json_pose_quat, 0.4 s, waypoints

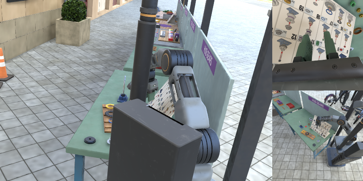R 357 498 1054, 22 -2 -97, 6 100 0, 28. Base. Camera -630 -392 1617, 66 66 -37, 73 -67 11
{"arm": {"position": [0.357, 0.498, 1.054], "rotation": [0.112, 0.031, 0.993, -0.004], "gripper": 0.028}, "base": [0.000, 0.000, 0.000]}

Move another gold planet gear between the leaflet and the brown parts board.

{"arm": {"position": [0.454, 0.448, 1.158], "rotation": [0.112, -0.004, 0.994, -0.005]}}
